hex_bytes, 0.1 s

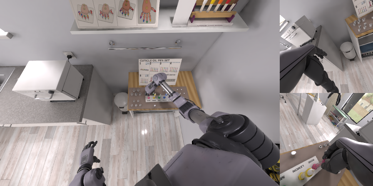R 94 838 351, 1 100 0, -85 1 -52, 10, tips 14 34 124, 21 57 125, 5 60 125, -12 41 59, -27 38 54. L -290 731 -112, 0 100 0, 41 0 -91, 96, tips 15 12 123, 26 -105 124, 5 -106 125, -16 -106 122, -40 -102 103. Base. Camera 960, 0 92 40, 100 0 0

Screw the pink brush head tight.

8078057FD7FE810AD8FFF8008008008008008008008008007FF8037ED800800800800800800800800800000800800800800800800800800800800800800800800800800800800
